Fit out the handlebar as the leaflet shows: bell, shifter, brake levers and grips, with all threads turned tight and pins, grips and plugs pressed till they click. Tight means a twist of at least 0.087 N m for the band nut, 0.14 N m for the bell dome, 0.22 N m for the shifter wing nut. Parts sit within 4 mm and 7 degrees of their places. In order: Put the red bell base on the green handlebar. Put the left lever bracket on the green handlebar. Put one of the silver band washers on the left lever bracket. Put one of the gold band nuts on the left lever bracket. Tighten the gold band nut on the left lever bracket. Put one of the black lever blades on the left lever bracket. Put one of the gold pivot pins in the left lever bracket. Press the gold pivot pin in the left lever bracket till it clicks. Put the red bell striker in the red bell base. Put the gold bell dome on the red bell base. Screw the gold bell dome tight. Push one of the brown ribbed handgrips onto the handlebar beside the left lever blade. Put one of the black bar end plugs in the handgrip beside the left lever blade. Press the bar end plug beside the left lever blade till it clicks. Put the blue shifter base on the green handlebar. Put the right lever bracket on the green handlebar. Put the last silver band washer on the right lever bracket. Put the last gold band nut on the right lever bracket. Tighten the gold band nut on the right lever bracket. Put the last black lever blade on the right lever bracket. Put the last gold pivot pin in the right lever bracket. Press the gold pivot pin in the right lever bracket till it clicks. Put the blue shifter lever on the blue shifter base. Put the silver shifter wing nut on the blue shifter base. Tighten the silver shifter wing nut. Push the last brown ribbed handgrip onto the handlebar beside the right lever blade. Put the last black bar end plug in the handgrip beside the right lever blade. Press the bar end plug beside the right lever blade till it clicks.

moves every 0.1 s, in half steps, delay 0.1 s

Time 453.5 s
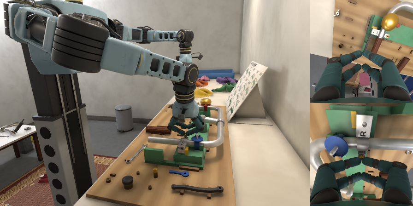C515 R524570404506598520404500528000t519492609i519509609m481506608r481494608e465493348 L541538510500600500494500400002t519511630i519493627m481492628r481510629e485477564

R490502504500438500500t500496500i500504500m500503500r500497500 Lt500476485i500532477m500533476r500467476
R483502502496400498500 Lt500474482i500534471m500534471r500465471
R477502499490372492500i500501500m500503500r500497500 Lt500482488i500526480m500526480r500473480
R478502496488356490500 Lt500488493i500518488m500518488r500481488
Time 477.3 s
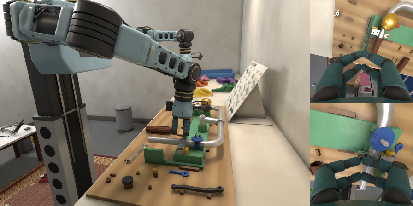C515 R517571400488599503477500403000t519492609i519508609m481506608r481494608e470487354 L541538510500600500494500400000t519508629i519497626m481495627r481507627e485477564

R513500520500656500500
R516502518500658500500 Lt500493496i500509495m500510495r500490495
R521502514500660500500 Lt500480489i500526483m500527482r500473483
R524502508500660500500 Lt500472481i500536470m500537469r500463470
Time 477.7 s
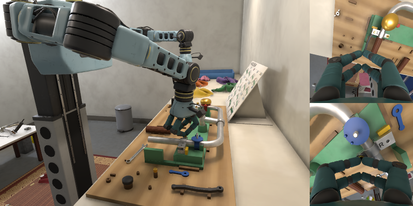C515 R519571404495599510412500453000t519492609i519508609m481505608r481494608e469488352 L541538510500600500494500400000t519508629i519496626m481495627r481507627e485477564

R521502502500646500500 Lt500478486i500529477m500530476r500470477
R514502501500602500500 Lt500484491i500521485m500522484r500478485
R507502502500556500500 Lt500490495i500513492m500514491r500486492
Lt500497499i500504498m500505498r500495498
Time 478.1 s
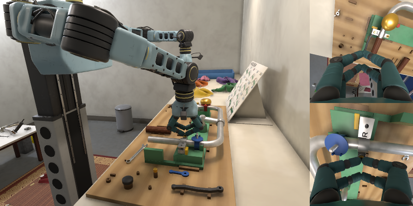C515 R523571404503599511403500523000t519492609i519508609m481505608r481494608e469489351 L541538510500600500494500400000t519507628i519498626m481496627r481506627e485477564

Lt500503502i500495503m500496502r500504502
Lt500504502i500494503m500496502r500505502
hold
Rt500504498i500494496m500496498r500504498 Lt500491496i500511494m500512494r500489494
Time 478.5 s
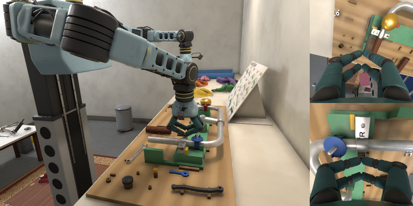C515 R523571404503599511404500528000t519492609i519508609m481505608r481494608e468489351 L541538510500600500494500400001t519511630i519493628m481492629r481509629e485477564

R499500501500498500500t500501499i500499499m500499499r500501499 Lt500479487i500528480m500528480r500471481
R497500503500486500500t500498500i500502500m500502500r500498500 Lt500473481i500535469m500535469r500464470
R491500502500452500500t500496500i500504500m500503500r500497500 Lt500479486i500529476m500529476r500470477
R484502504500416500500i500503500m500504500r500497500 Lt500486492i500521485m500521485r500478485
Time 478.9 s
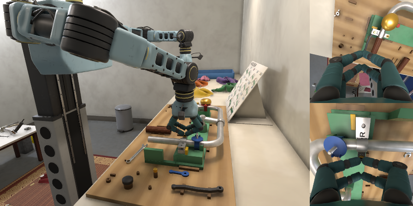C515 R523571404503599512403500524002t519491609i519509609m481507608r481492608e468489351 L541538510500600500494500400000t519506628i519497626m481496626r481506627e485477564

R480502502496382498500t500498500r500497500e503490500 Lt500492496i500513492m500513492r500486492
R477502499494360497500m500503501r500498501 Lt500498499i500504498m500504497r500495497
R478502493494348497500r500498501 Lt500504502i500495502m500495502r500505502
R479502489496344498500 Lt500504502i500494503m500495502r500505502
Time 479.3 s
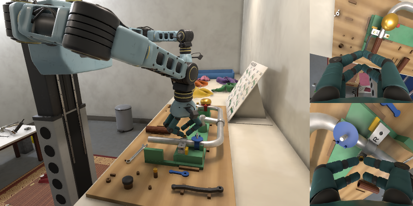C515 R520571404497600509407501462007t519488609i519512609m481510608r481490608e469488352 L541538510500600500494500400000t519508629i519496626m481495627r481507627e485477564

R482502486497342500500
R487500482498340504500 Lt500493497i500509496m500510496r500490496
R491500478500340506500 Lt500480489i500527483m500527483r500473483
R497498479502356509500 Lt500472481i500536469m500537469r500463470
